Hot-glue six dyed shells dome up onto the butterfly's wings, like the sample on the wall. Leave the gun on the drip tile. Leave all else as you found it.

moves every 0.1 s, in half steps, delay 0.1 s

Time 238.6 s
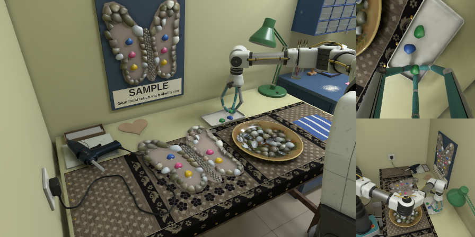C531 R569656531500600500451500587024t500482700i516509699m484509699e645569480

R492496491500542500500e494500500
R491496489502546501500e497504500
R491496489501548498500
R491496489501550498500
R489496491500550500500
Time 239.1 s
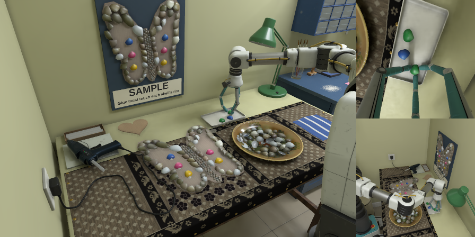C531 R568656530500600500479500598024t500482700i516509699m484509699e645569480

R491496489500550500500
R491498489500550500500
R489498488500550500500
R489498488500550500500
R489498488500550500500
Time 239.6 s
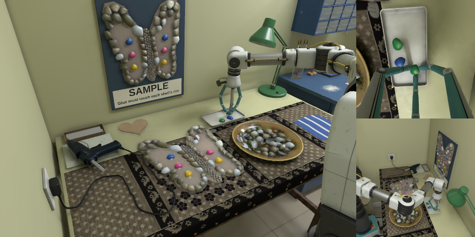C531 R566656528500600500514500599024t500482700i516509699m484509699e644570480

R491496489500550500500e494498500
R491496489502550501500
R489496491502550501500m500500501
R491498489500550500500
R491498489500550500500
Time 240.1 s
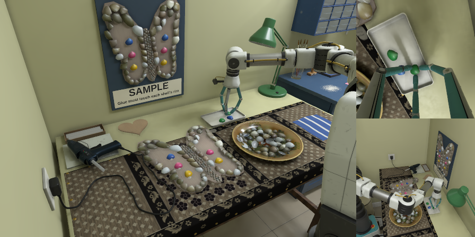C531 R564656527500600500547500588024t500482700i516509699m484509700e643570480

R491498489500550500500
R491498489500546500500
R494496492500534500500
R497496492500516500500
R506496484500492500500
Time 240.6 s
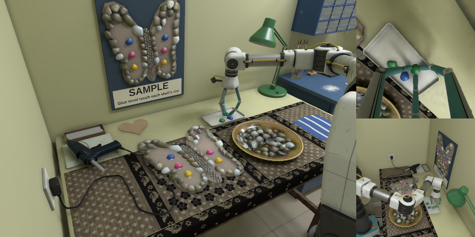C531 R562656525500600500572500570024t500482700i516509699m484509700e642571480

R513496472500476500500t500498500i503501501m498501500
R516496466t500497500m497502500
R512496468500492500500t500498500i502501500m498501500
R508496472498500499500t500495500i504502500m496502500
R507496477497500497500t500498500i502501500m499501500
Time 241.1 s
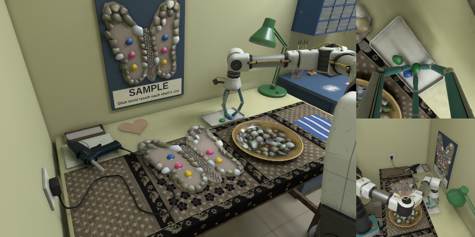C531 R564656520500600500565500576030t500479700i518510700m481511700e646571480

R507496480494496498500t500495500i505503500m496503500
R507494482491492495500
R506494484485488493500e480492504
R505492485481488492500
R505492488479490490500
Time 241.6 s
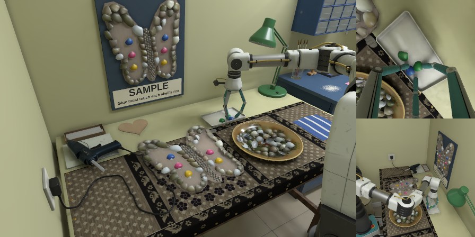C531 R566655516504600493561504579042t500473700i524514700m477514700e645570480

R505492491479492490500
R505492491479492490500
R504492493481492492500
R502494491
R502496491494494498500
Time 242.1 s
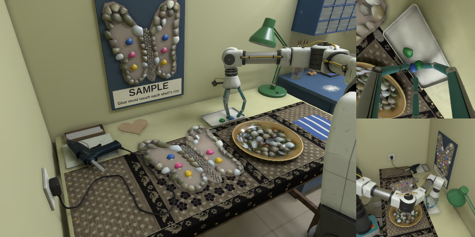C531 R567654514510597479558511581042t500473700i524514700m477514700e638570481

R504496493
hold
hold
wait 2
R495496496510496503500t500501500i499499500m501499500
R491496495522492508500
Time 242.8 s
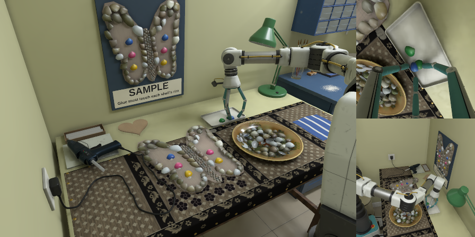C531 R568654514511597479556511582042t500473700i524514700m477514700e638570481

R487496494532490512500
R487496494536490513500i499500500
R487498494538490514500
R491500492535488514500
R495502490535488514500
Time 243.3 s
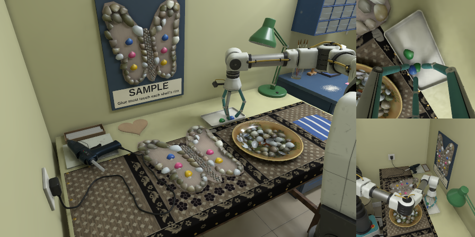C531 R565654515505600499551498586040t500474700i523513700m478513700e646570480

R498504487534488513500
R499502489525492511500
hold
hold
hold
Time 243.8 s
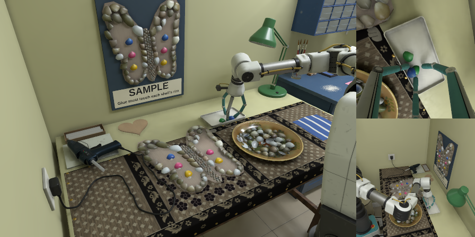C531 R564655515497598519545485588039t500474700i523513700m478513700e655571478

hold
Rt500503500i497498500m504498500
Rt500505500i495497500m505497500
Rt500505500i495497500
Rt500502499i498499499m503498499
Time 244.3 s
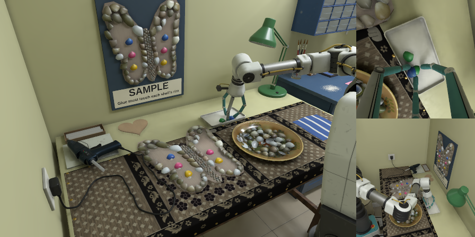C531 R564655515496598519545485588031t500478700i519511700m481511700e655571477

Rt500502499i498499499m503498499
hold
hold
Rt500500501i500500501m499501501
Ri499500500m501500500
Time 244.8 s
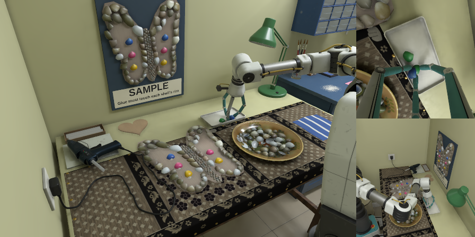C531 R564655515496598519545485588025t500480699i516509699m485509699e655571477

hold
Rt500501500i501500500m499500500
Ri501500501
hold
hold
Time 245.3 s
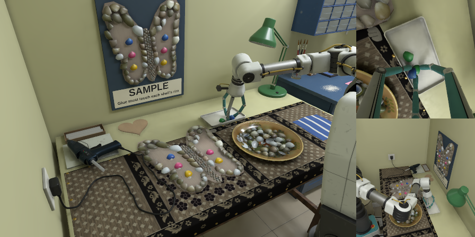C531 R564655515496598519545485588026t500481700i517510700m484509700e655571477

R500494497
R498492499
R498490499
R500486500
R499482502
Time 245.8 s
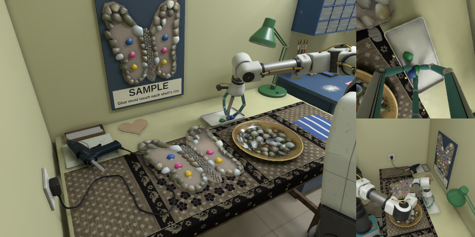C531 R564654515496598519545485588026t500481700i517510700m483510700e655571477

R499476502
R500470500
R500468497
R500474497
hold
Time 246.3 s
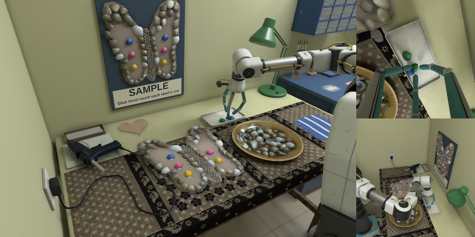C531 R564650515496598519545485588026t500481700i517510700m483510700e655570478

hold
hold
hold
R500496497t500495500i504503500m496503500
hold
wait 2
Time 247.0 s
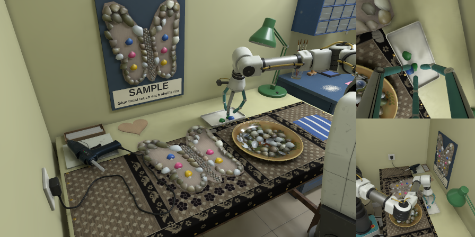C531 R564649515496598519545485588035t500476700i521512700m480512700e655569478

Rm499500500
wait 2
R500502497t500498500i502501500m498501500
R501508496
R502516494501500498500
R502520494
R502526494503500500500
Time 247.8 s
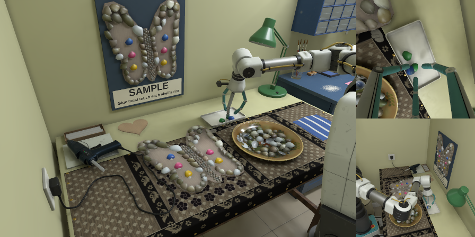C531 R564650515496598520545484588040t500474700i523513700m477513700e655570478

R501528496503498500500
R501522496
hold
hold
hold
